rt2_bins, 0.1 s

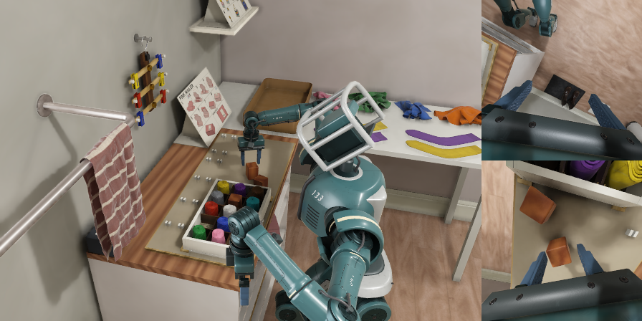R 299 -536 109, -1 1 -100, 98 18 0, 58. L 351 328 290, -1 -1 -100, 0 100 -1, 110. Base. Camera 379 1163 1210, -2 -84 -54, -100 2 0

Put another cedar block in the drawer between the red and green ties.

0 127 123 126 129 128 131 120 128 128 128 128 128 128 0 128 128 128
